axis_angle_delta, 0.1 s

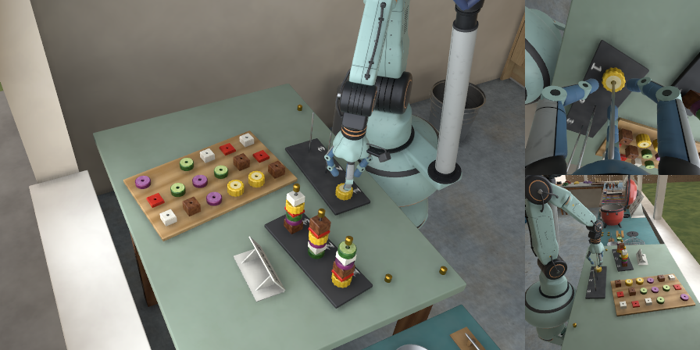R 177 162 78, -3 -1 -100, 100 0 -3, 47, tips 0 -31 146, 27 16 146, -27 16 146. Base. Camera 834 995 1054, -32 -65 -69, -90 43 2

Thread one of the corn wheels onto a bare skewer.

position: 0.5 -0.1 3.3; gripper: 6.6; thumb: 0.0 -0.9 0.0; index: 0.8 0.5 0.0; middle: -0.8 0.5 0.0
base: 0.0 0.0 0.0
